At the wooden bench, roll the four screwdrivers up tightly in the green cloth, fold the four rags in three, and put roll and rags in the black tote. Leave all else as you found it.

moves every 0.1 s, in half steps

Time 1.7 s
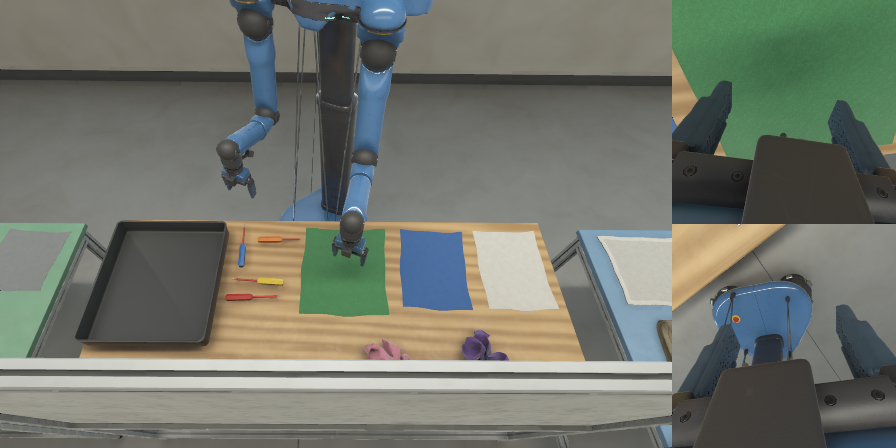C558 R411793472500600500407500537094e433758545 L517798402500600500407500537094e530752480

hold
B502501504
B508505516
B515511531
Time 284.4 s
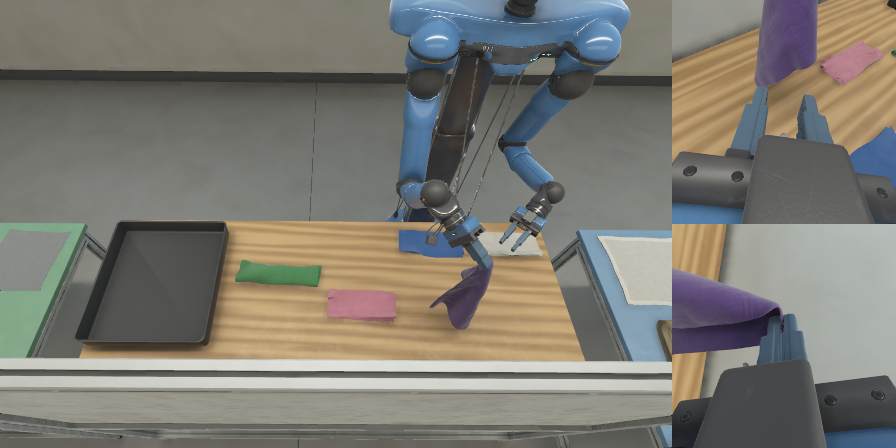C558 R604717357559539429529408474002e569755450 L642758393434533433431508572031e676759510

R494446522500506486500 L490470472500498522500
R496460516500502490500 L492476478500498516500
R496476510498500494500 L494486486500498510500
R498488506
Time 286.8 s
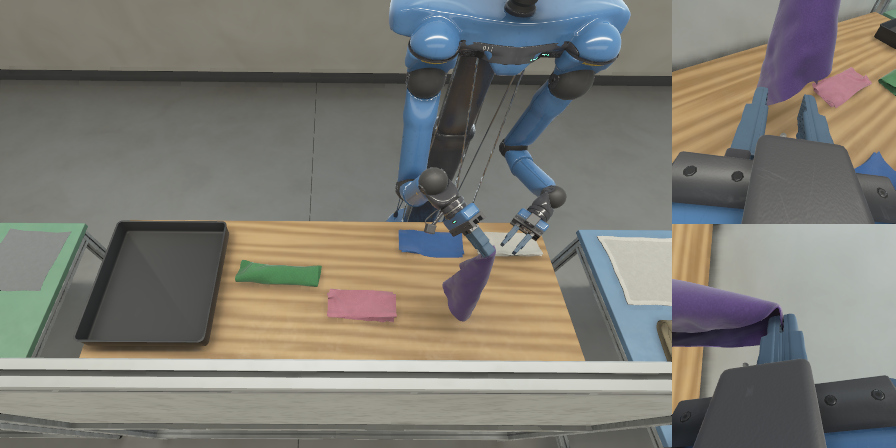C558 R603709360560534428522406474002e569754448 L640754389432526432429500571031e676761506

hold
hold
hold
hold
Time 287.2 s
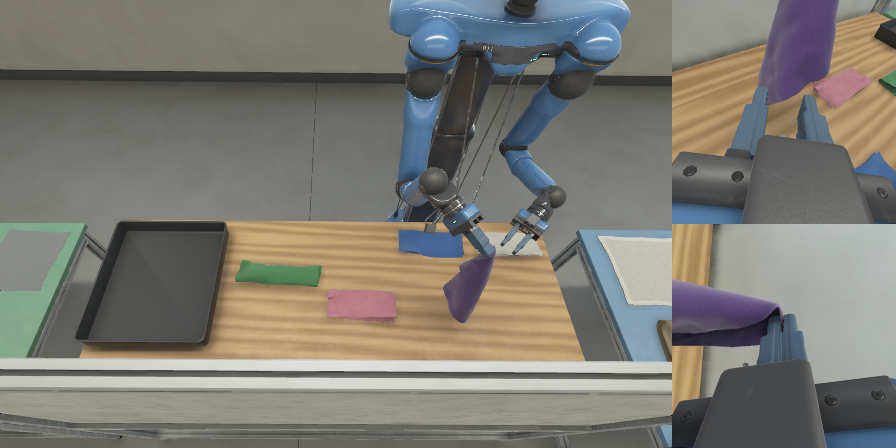C558 R603709360560534428522406474002e569754448 L640754389432526432429500571031e676761506

hold
hold
hold
hold
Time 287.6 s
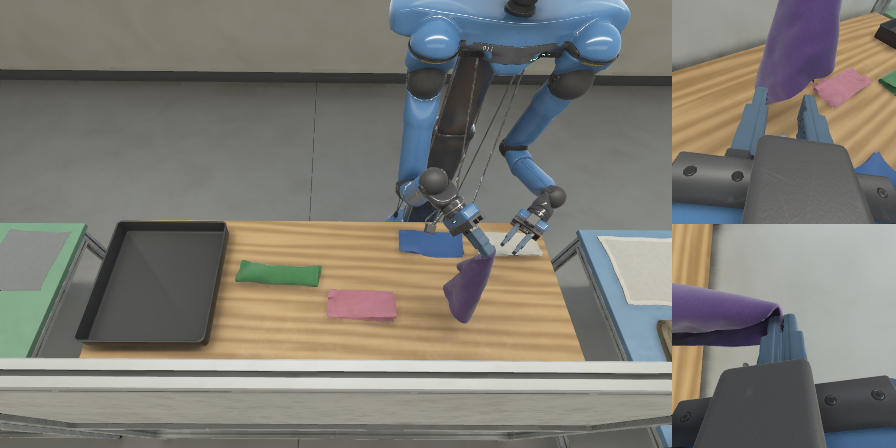C558 R603709360560534428522406474002e569754448 L640754389432526432429500571031e676761506

hold
hold
hold
hold
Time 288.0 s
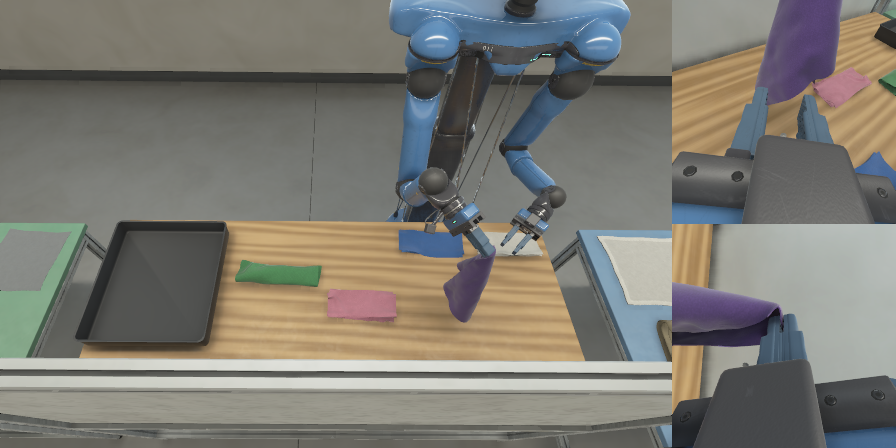C558 R603709360560534428522406474002e569754448 L640754389432526432429500571031e676761506

hold
hold
hold
hold
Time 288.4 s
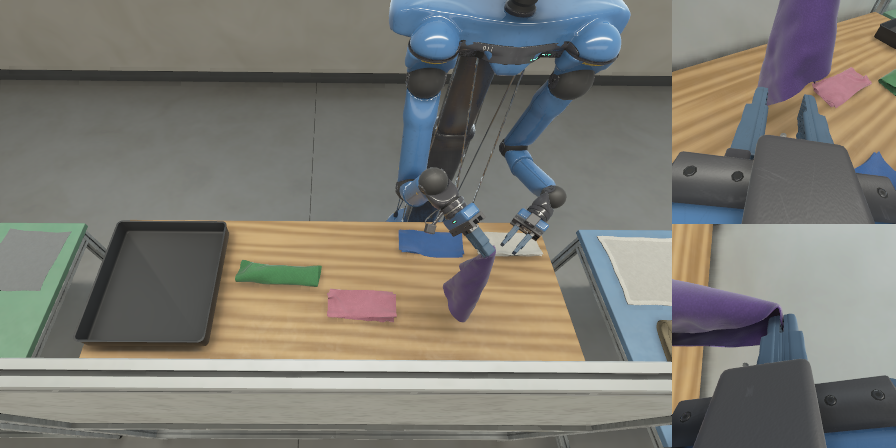C558 R603709360560534428522406474002e569754448 L640754389432526432429500571031e676761506

hold
hold
hold
hold
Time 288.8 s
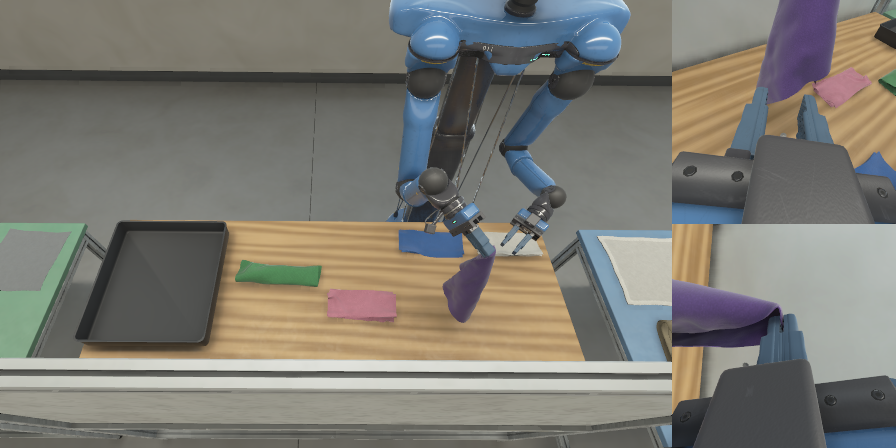C558 R603709360560534428522406474002e569754448 L640754389432526432429500571031e676761506

hold
hold
hold
hold
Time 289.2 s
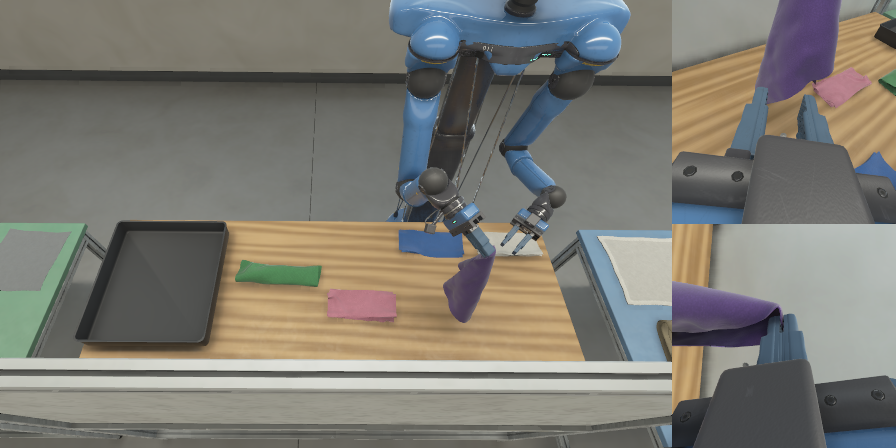C558 R603709360560534428522406474002e569754448 L640754389432526432429500571031e676761506

hold
hold
hold
hold
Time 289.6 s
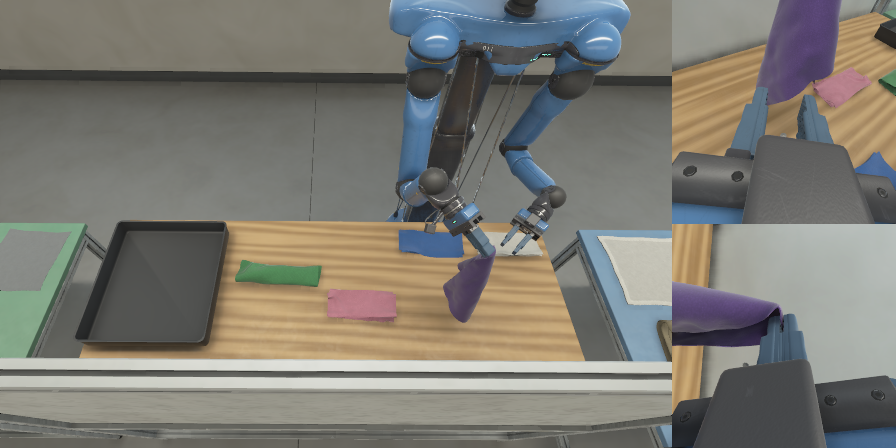C558 R603709360560534428522406474002e569754448 L640754389432526432429500571031e676761506

hold
hold
hold
R500498500500504500500 L498502498500500502500
R500494498500508500500 L496506498498502504500
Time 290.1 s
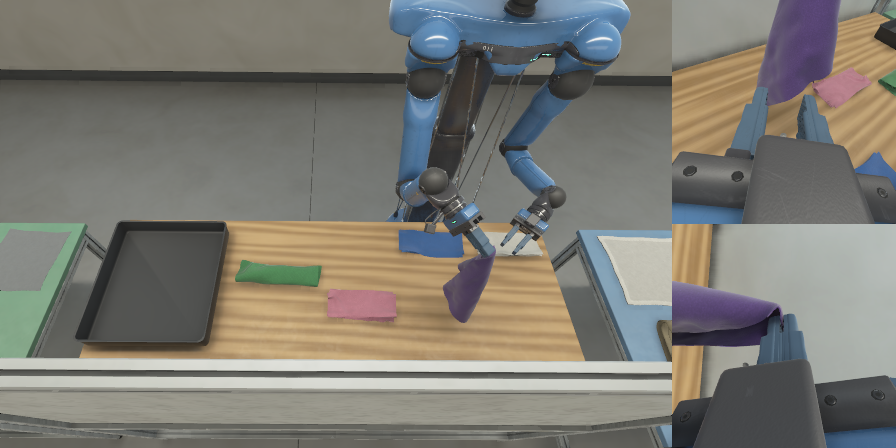C558 R603709360559534427522406474002e569754449 L640754389431526432429500571031e676761506

R498490498500512498500 L490510498494504506500
R498486496500516498500 L488516498494504508500
R498486496500518500500 L486518498494506508500
R498484496498520500500 L486520496492506508500
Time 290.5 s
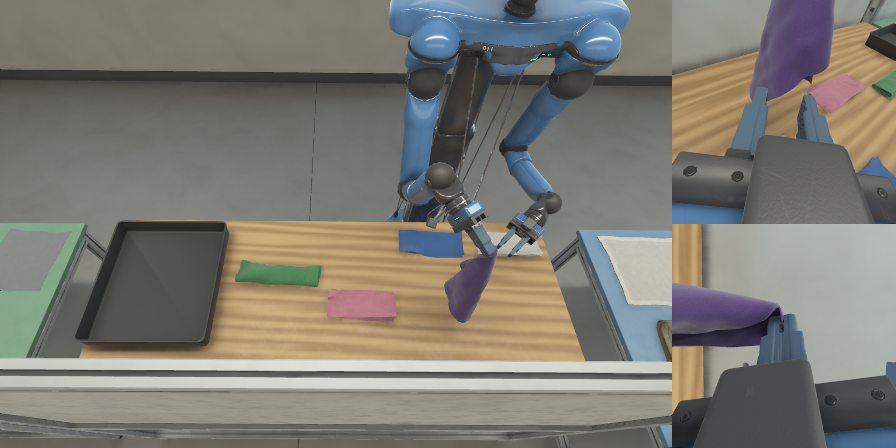C558 R602706359551534421518406471002e571754448 L637757388428519433432499573031e677760506

R498484496498520500500 L486520496492506510500
R498486496500518500500 L486518496492506510500
R498486496500518500500 L486518496492504508500
R498486496498520500500 L486518496492504508500
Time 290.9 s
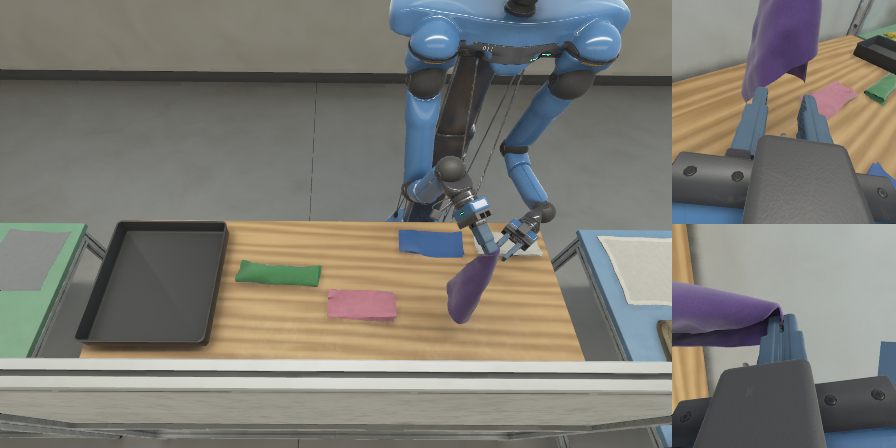C558 R602703358539533414514406470002e574753447 L634762387424510435435499576031e677761505

R498486496498520498500 L484518496494506510500
R498484496498518498500 L486518496494506510500
R498484494500518500500 L486518496492506508500
R498486494500520500500 L486520498492506508500
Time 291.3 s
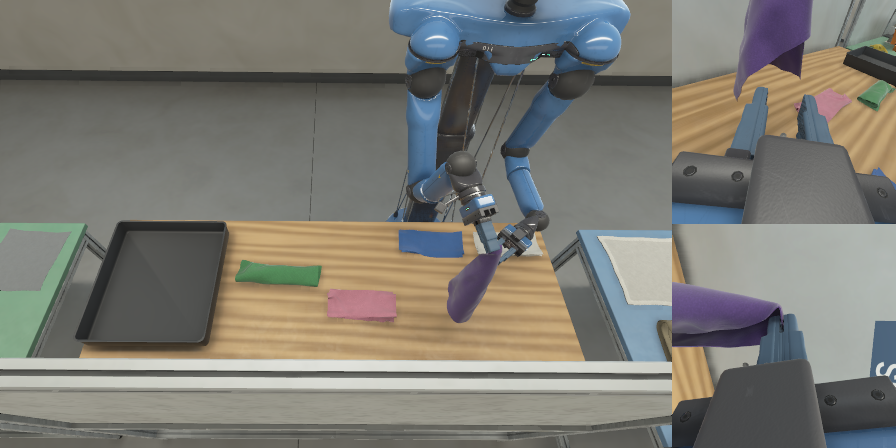C558 R602700357527532409509405469002e578752446 L631766386421501439439499579031e677761502

R498486496498520500500 L486520496492506510500
R498486496498518500500 L486518496492506510500
R498486496500518500500 L484518498494506508500
R498486496500520498500 L484518498494504508500
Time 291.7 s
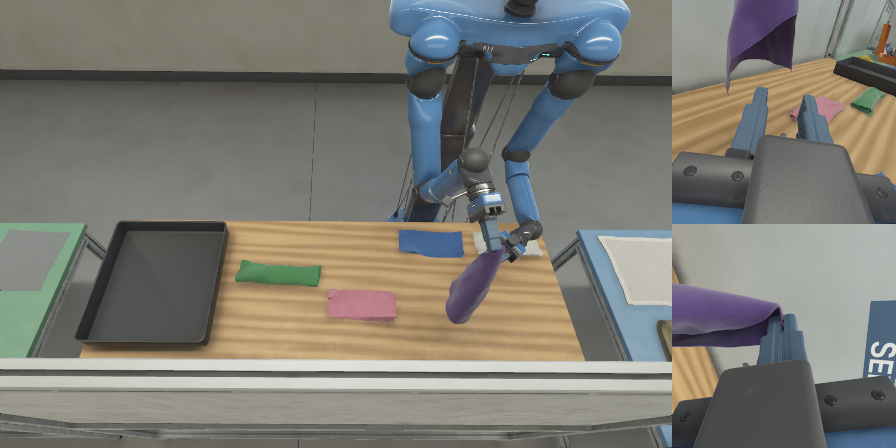C558 R601697356513532406505405469002e583751444 L627770385419492442442499582031e678762498

R496484496498520498500 L486518496492504510500
R498484496498518500500 L488518496494506510500
R498490498500514500500 L490514496496504506500
R498494498500508500500 L494508498496502502500
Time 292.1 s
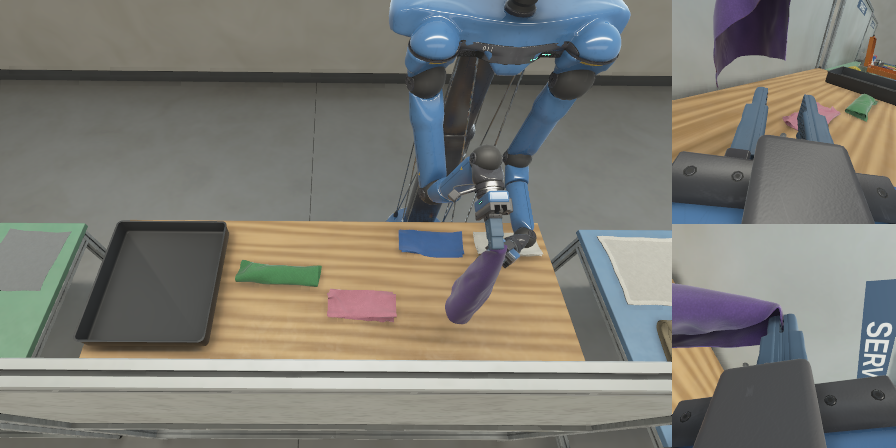C558 R601694355501531405500405469002e588749442 L625774384418483446445499583031e678762493

hold
hold
hold
hold
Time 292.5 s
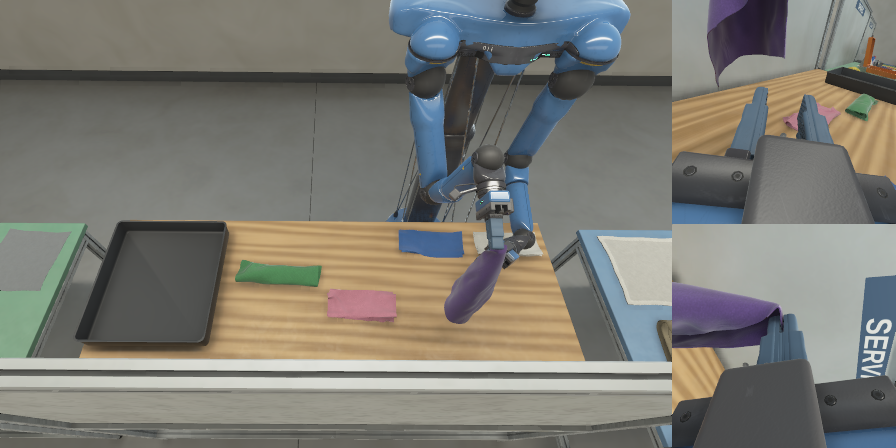C558 R600694355500531405500405469002e588748442 L624774384418483446445500584031e678762493

L492498498500498502500
L482496494500496502500
L470490486498492502500
L458484480496490504500
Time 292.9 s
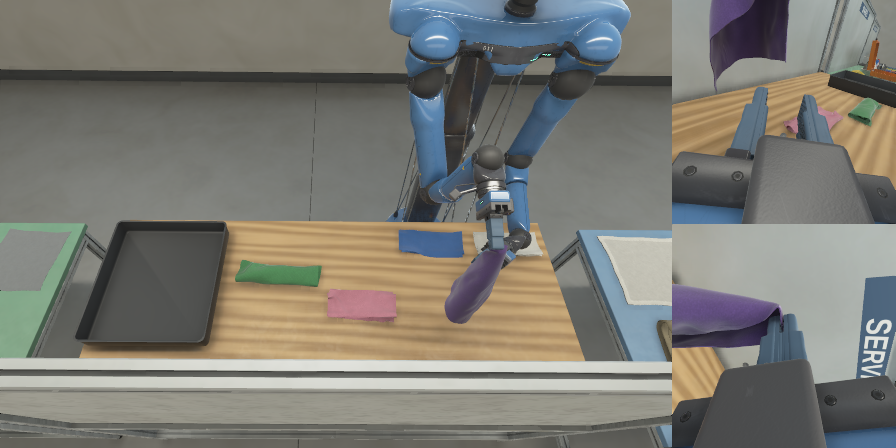C558 R601694355500531405500405469002e588748442 L621773383420481443442500582031e678762492

L454484478498488504500
R500500500 L458488478498486504500
L462488478496486504500
L464488476498488504500
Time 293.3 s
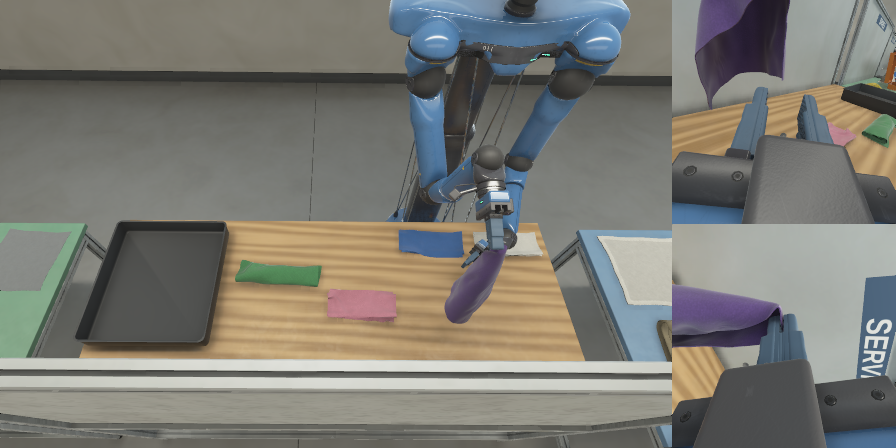C558 R600694355500531405500405469002e588748442 L611770378426477436435500576031e678763489

L466488476498490502500
L468490476498494502497
L472490476
L476490476500498500500
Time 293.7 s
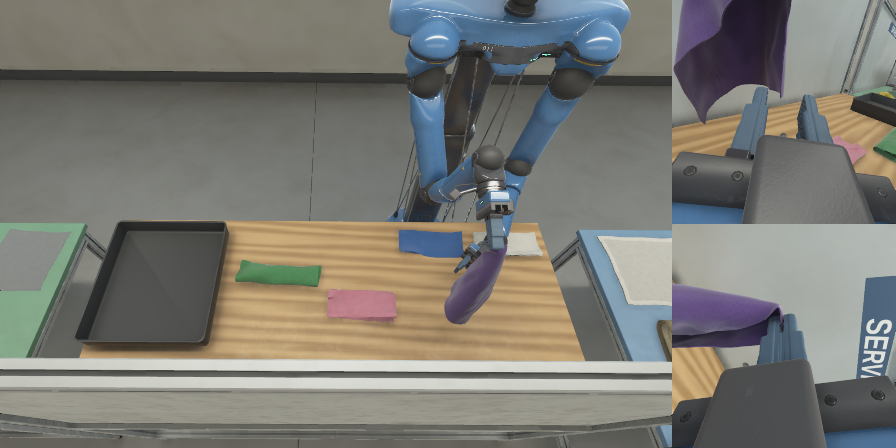C558 R600694355500531405500405469002e588748442 L604768372430475433431500572028e676762483

L478492478
L480492482
L484494484
L486494486
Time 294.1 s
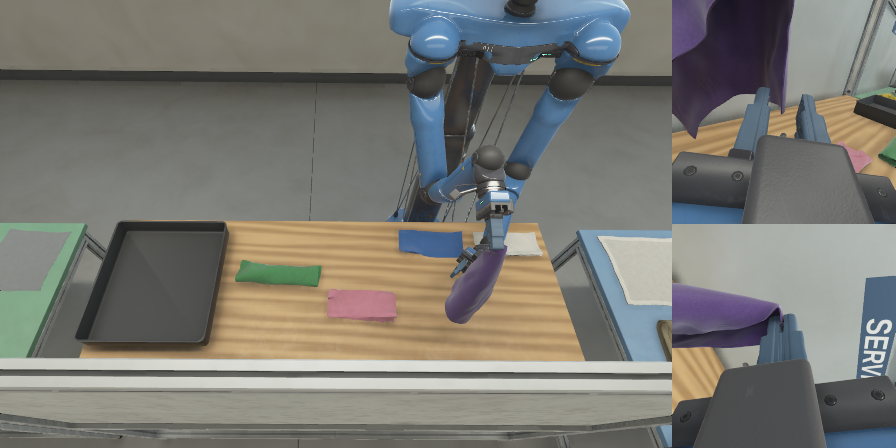C558 R600694355500531405500405469002e588748442 L600766368430475433430500572028e673762478

L490496492
L494498496
hold
hold
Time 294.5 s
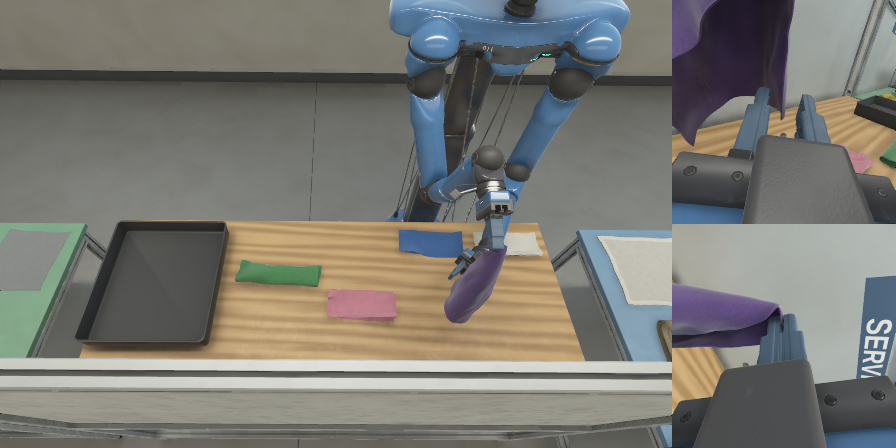C558 R600694355500531405500405469002e588748442 L598766366430475433431499572028e672762476

L500498500500500500472
hold
hold
hold
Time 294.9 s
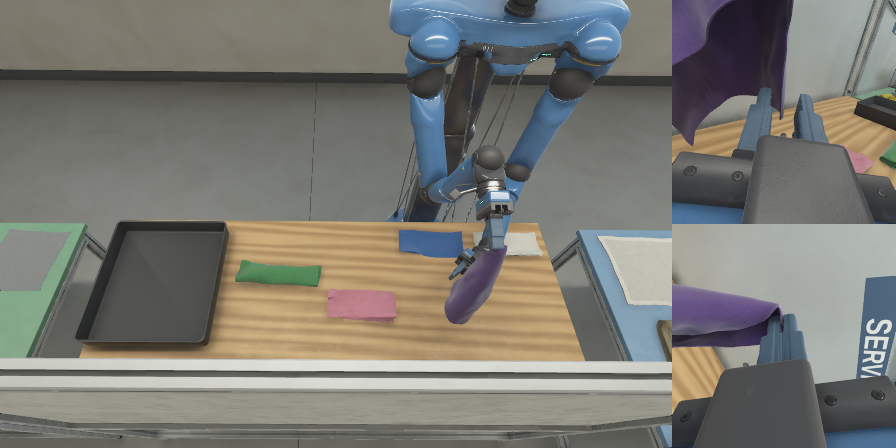C558 R600694355500531405500405469002e588748442 L598766366430475433431499572017e672762476

hold
L502500502
hold
hold
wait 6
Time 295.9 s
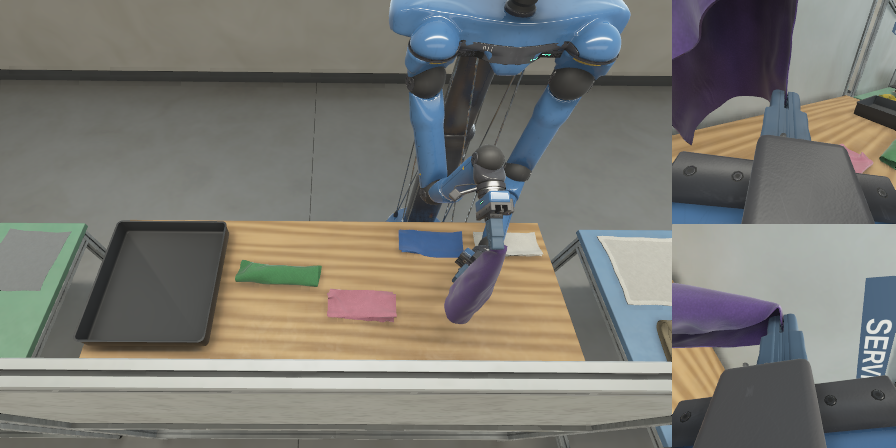C558 R600694355500531405500405469002e588748442 L598766366430475433431499572002e673762476

R504500498 L504498502
R508500494502500498500 L508498502502500498500
R514500486504500498500 L516496506504500496500
R522502480504500496500 L526492510506498494500
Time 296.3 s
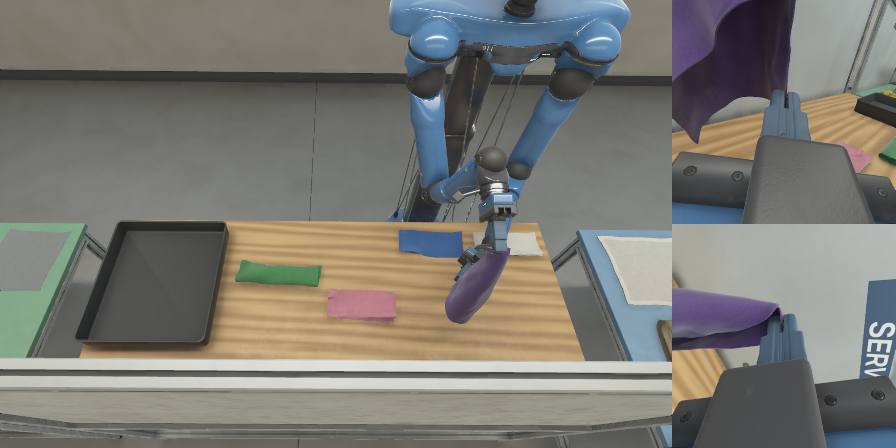C558 R603694353500533406499406467002e589747440 L601765367430478432430499572002e674762478

R532504472506498494500 L536490514508498494500
R540506468508498494500 L544488514510498492500
R544510464508498494500 L550488516510496490500
R546514462508498492500 L556486518512496490500
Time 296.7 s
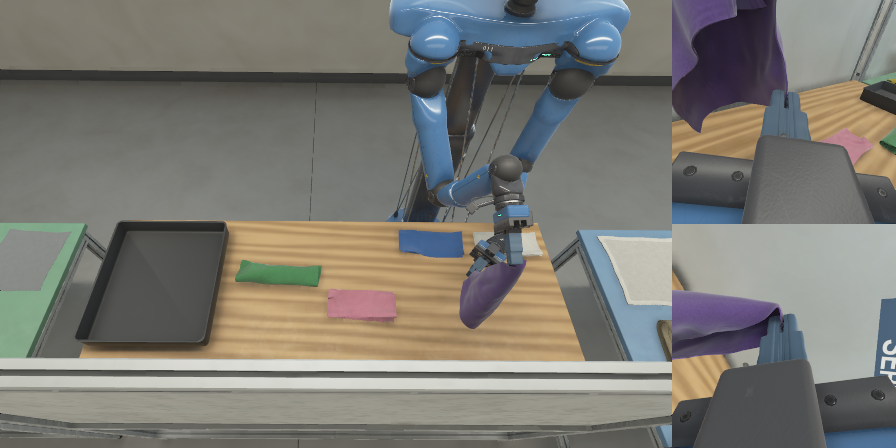C558 R611696345503538408494408462002e593744436 L611763371430488429429499570002e677763486

R548518464510498490500 L556486520512496492500
R548520466510498492500 L554486520512496490500
R548520468510496492500 L554486518512496490500
R548522468510496492500 L556486518512496490500
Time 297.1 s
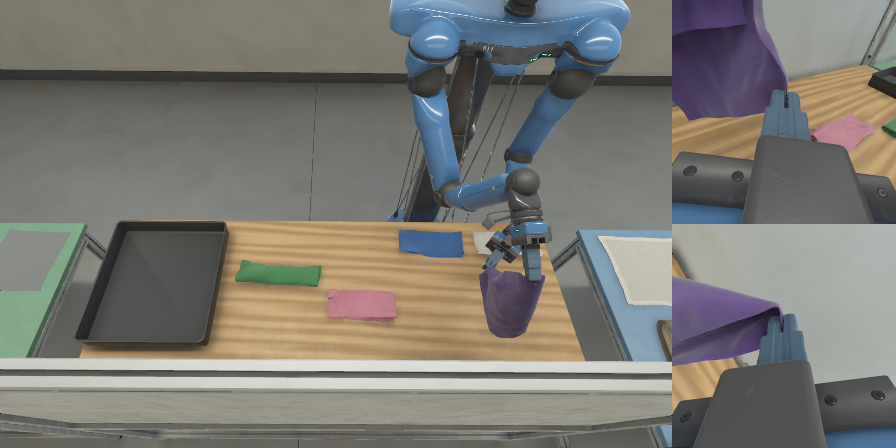C558 R622701337507545411489412455002e596739432 L624760375432500427427498568002e679762495

R548524470508498492500 L554486518512496490500
R548524470508498492500 L554486518512498490500
R548526472510498492500 L554486518512498490500
R546528474510498492500 L554488518512496490500
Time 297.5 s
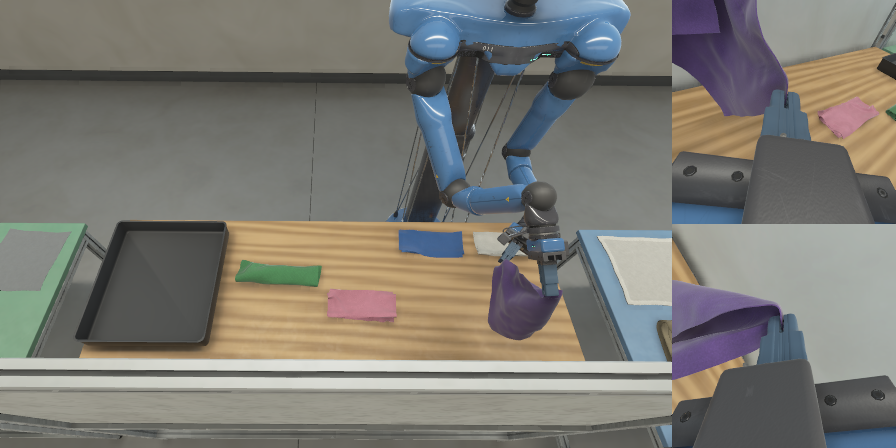C558 R633707331511550414485416448002e600736430 L636757379434513426425498566002e678761501

R548532476510496492500 L554486518512496490500
R548534480510496490500 L554486518512496490500
R548534482508498490500 L554486518512496490500
R548538484508498492500 L554486518512496490500
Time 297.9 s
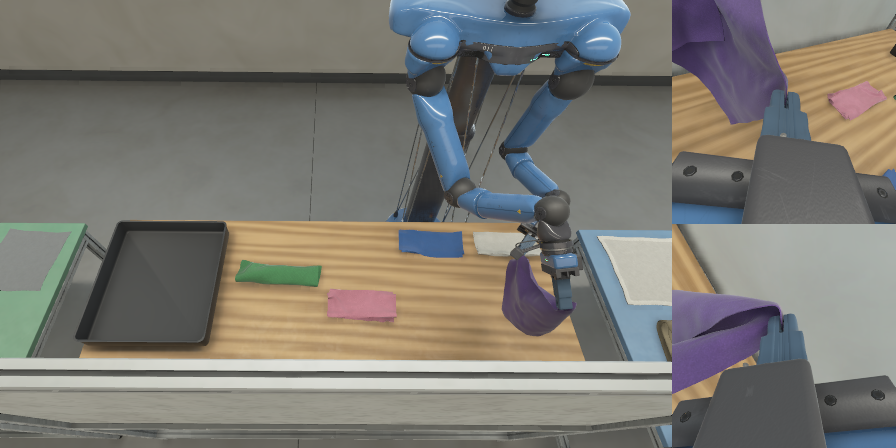C558 R644715326516555418481421442002e603733428 L648754383438524426423497564002e676761503

R548542486510498492500 L556490518512496488500
R550548488510498492500 L556494518512496488500
R550554492510496492500 L554498518512498490500
R550556496510496492500 L554500518512498490500
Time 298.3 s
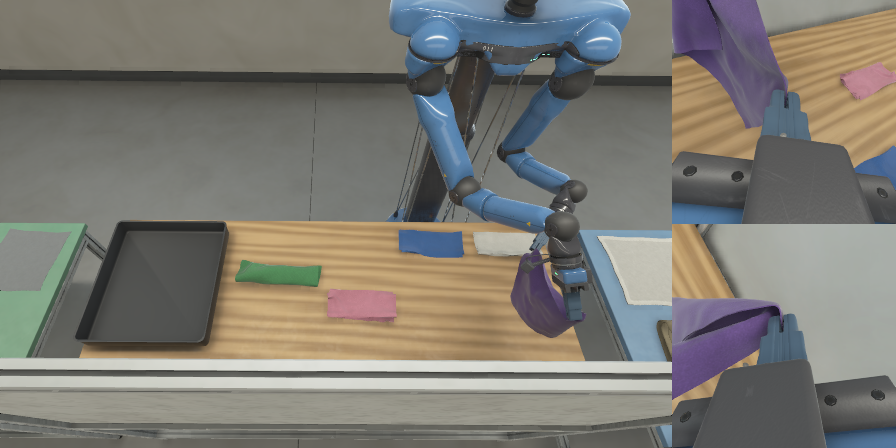C558 R655726323521561423477427436002e606730427 L660753387442536427422498562002e673761501

R548558498508498492500 L554500518512496490500
R550558500508498492500 L554498518512496490500
R550560504510498492500 L554498518512496488500
R550558506510498492500 L554500518512496488500
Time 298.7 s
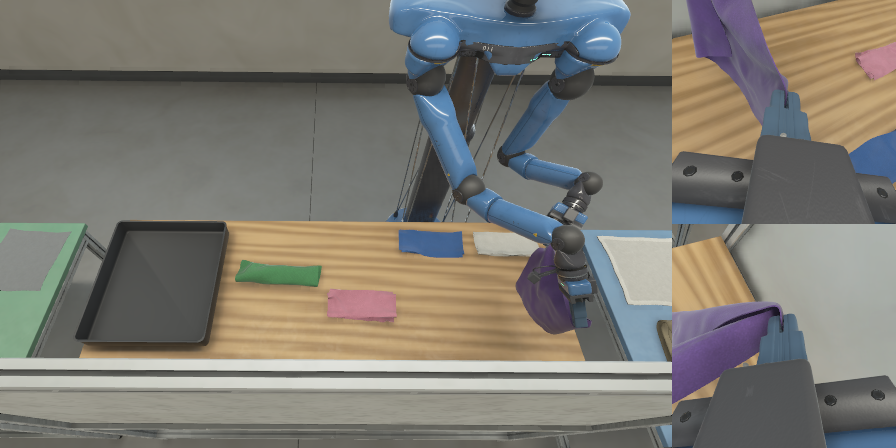C558 R666739323526564428474433431002e608729428 L672753391447547430420499560002e673762497

R548558510510498492500 L552500518512496490500
R544552510508498492500 L546500516510498492500
R534542510506498494500 L538500512508498492500
R526532510504498496500 L528500510508498494500
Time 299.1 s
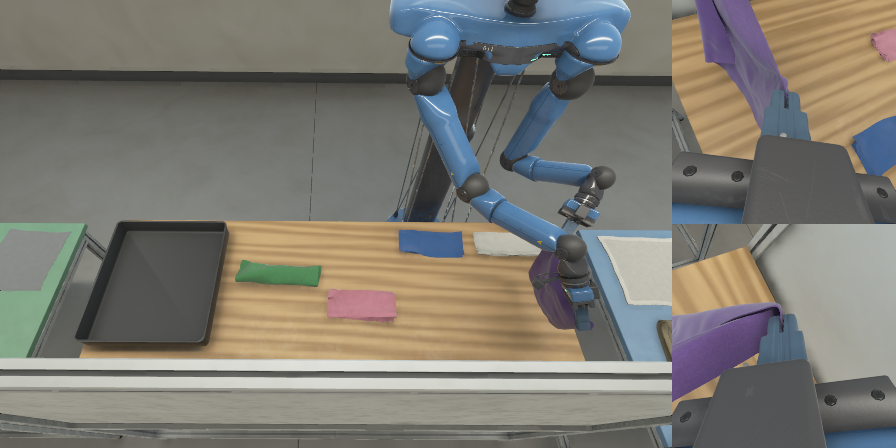C558 R675750325530567432472438427002e611728429 L682753395452556432419500558002e674762492

R518522508504498496500 L518498508
R510512504 L512498504502498498500
R504504502
hold
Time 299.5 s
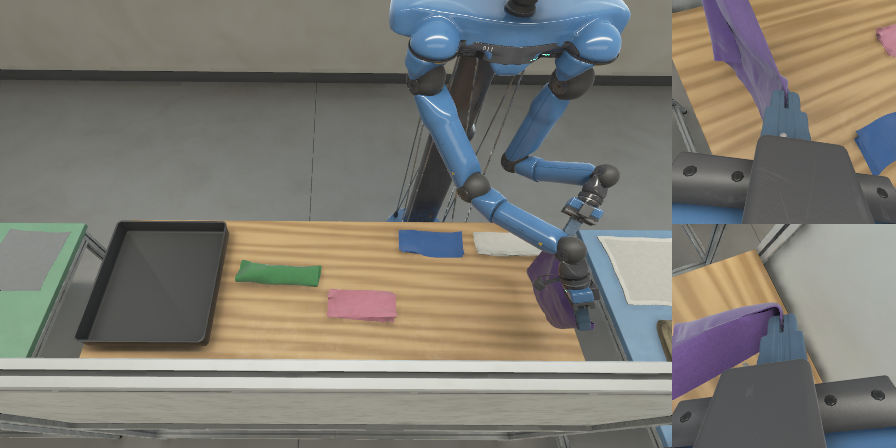C558 R677753326531567433471439426002e612728429 L684753395453557433418500557002e675762491

hold
hold
hold
hold
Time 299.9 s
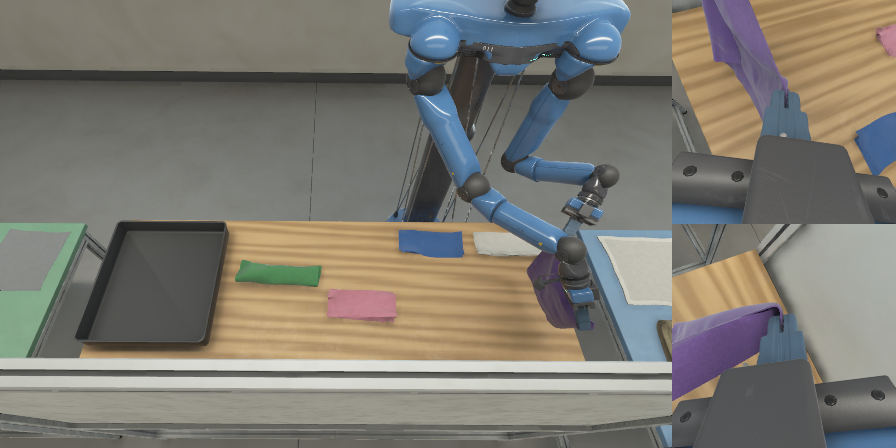C558 R677753326531567433471439426002e612728429 L684753395453557433418500557002e675762491

hold
hold
hold
R500500500500496502500 L500500502
R500500502500492502500 L502500502502500498500
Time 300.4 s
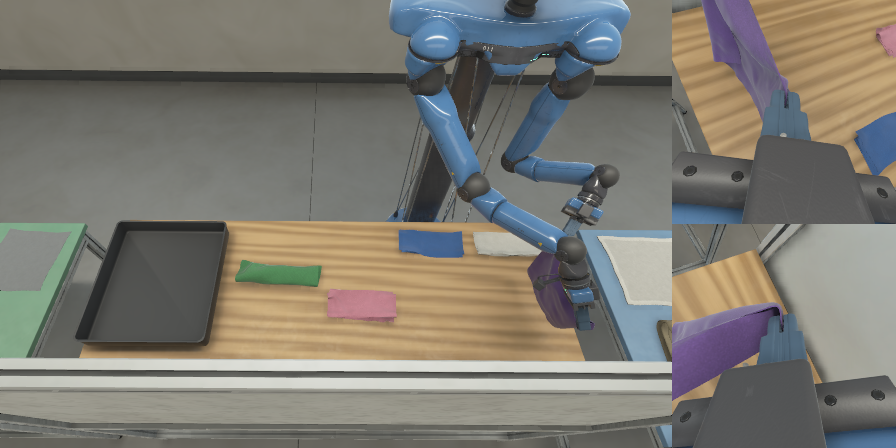C558 R677753326532568433473439425002e612728429 L684753395453557433418500557002e675762491

R498500504500486504500 L504500504
R496500504498480506500 L504500506502502498500
R496500504498476506500 L504500506
R496502504498476506500 L504500506502502498500
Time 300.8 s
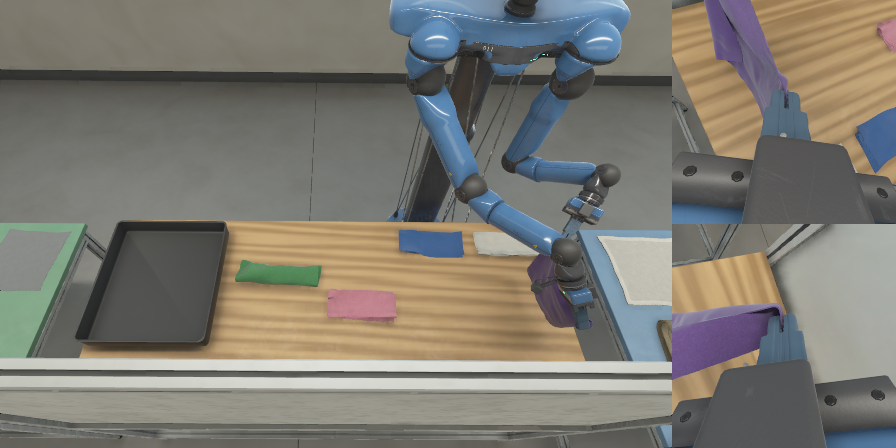C558 R676753327538568438486438423002e610729428 L685753396453559434419500558002e675762490

R496502504498476506500 L504502506
R498502506500476506500 L506502506502500498500
R498500506500476506500 L506500506504500498500
R498500504498476506500 L506500506
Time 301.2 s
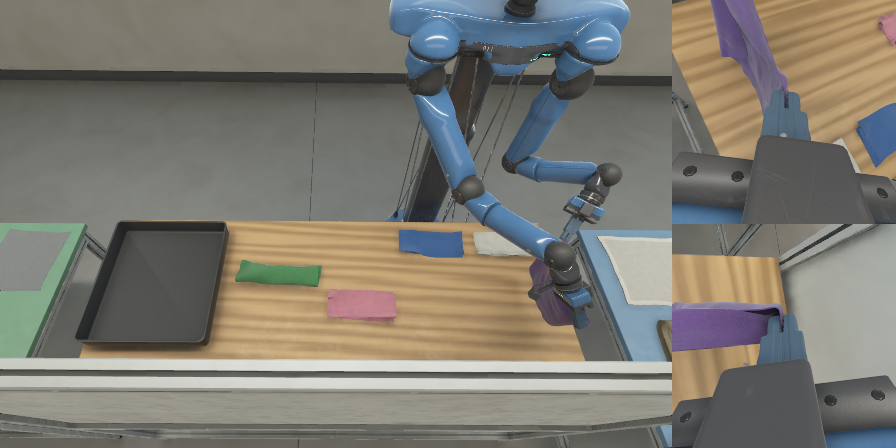C558 R676753328546570445503437422002e607729427 L686753397453561436419500559002e676762489

R496500504498476506500 L506500508502502498500
R496500504498476508500 L504500508502502498500
R496500502498476508500 L504500506
R496500502498476506500 L506502508502502498500
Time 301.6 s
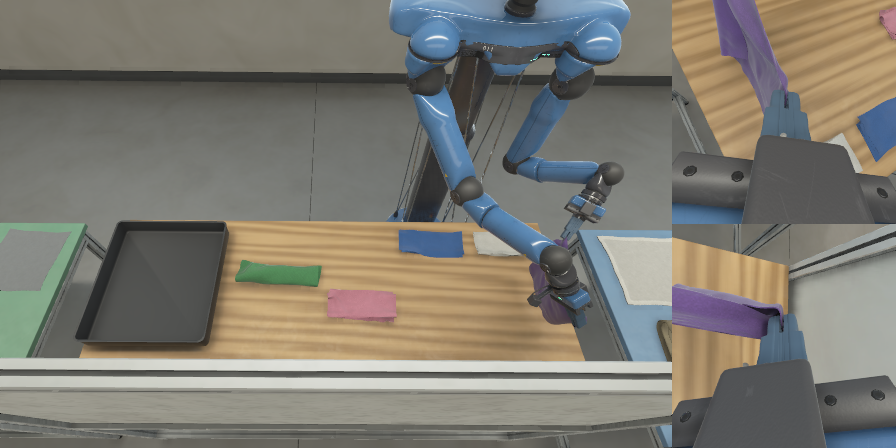C558 R675753329551572453520437425002e606728425 L687754399454562437420500559002e676763489

R496500504498476506500 L506502508504502498500
R496500502498478506500 L504500508
R496502502498478508500 L504500508502500498500
R496502504496476508500 L506500508502502498500
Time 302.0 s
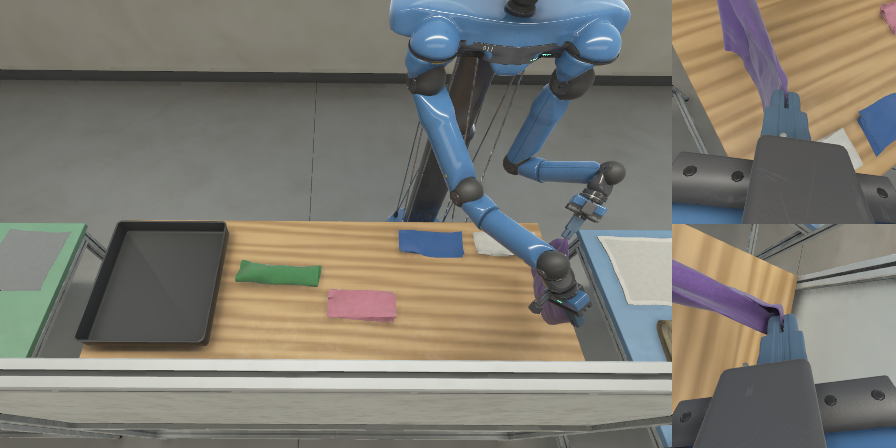C558 R675754331556574462536437431002e605725422 L688754400454564438420500560002e676763488

R496498502496476506500 L506500510502502498500
R496500502498476506500 L504500510502502498500
R496500502498476508500 L504500508
R496500500498478508500 L506500508504502498500
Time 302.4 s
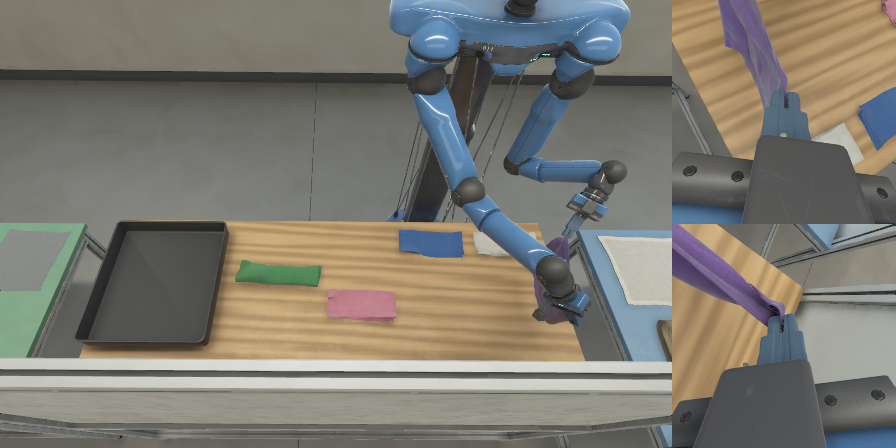C558 R674754332558576472552439440002e604721419 L689754401454565440421501561002e677763488

R496500502498478508500 L506502508
R496500502496478506500 L506502508
R496500500496482504500 L504500508502500500500
R496500500498490504500
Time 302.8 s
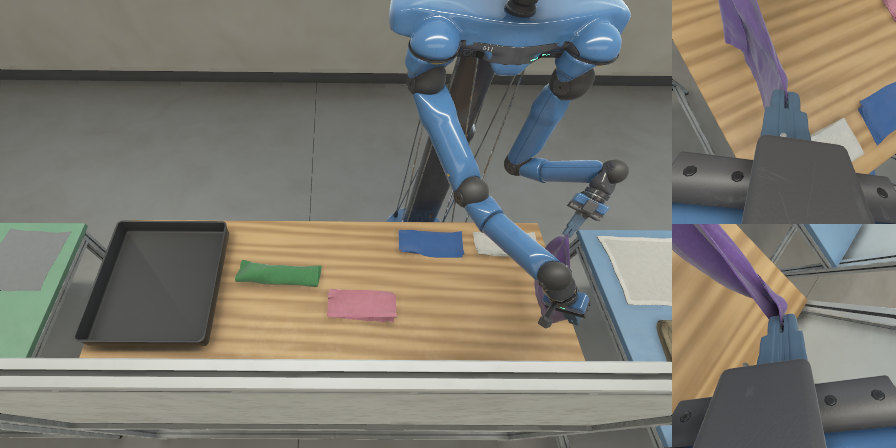C558 R674754333559578480563440451002e604717416 L690755402454567441421500562002e677763487

hold
hold
hold
hold
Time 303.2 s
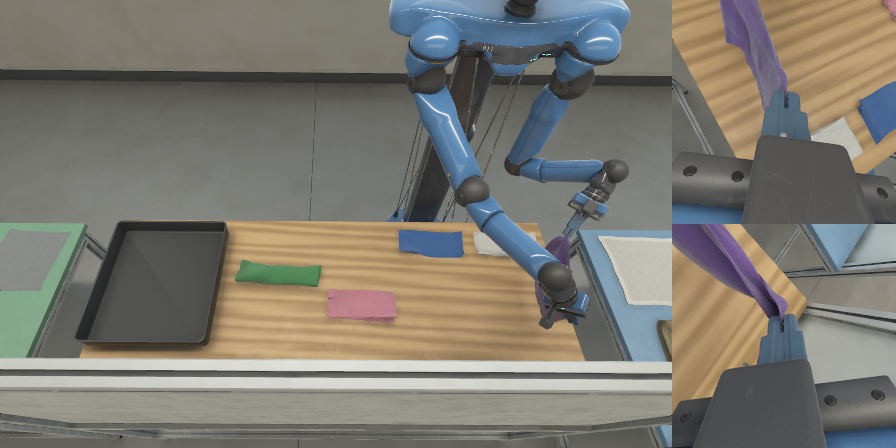C558 R673755333559579481564441452002e604716415 L690755402454567442421500562002e677763487

hold
hold
hold
R498498498502504500500
R498498498506510498500
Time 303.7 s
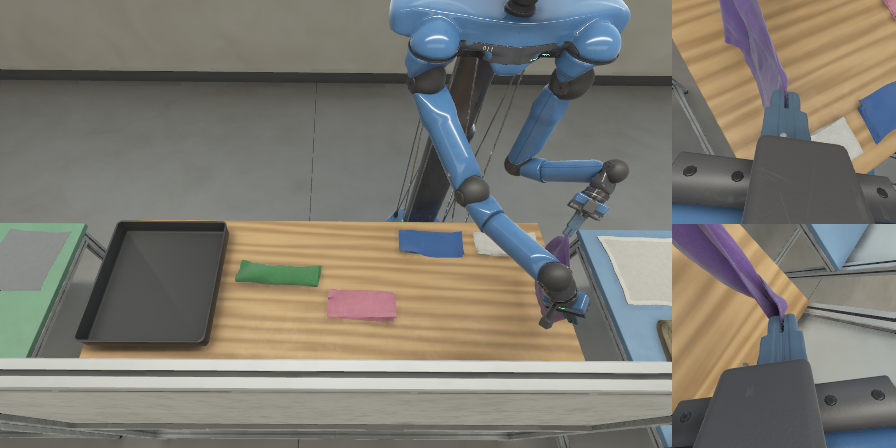C558 R673754333559579482563441450002e604716415 L690755402454567442421500562002e677763487

R498498498512518494500
R500498500518526494500
R498500500520530494500
R498500500522530492500
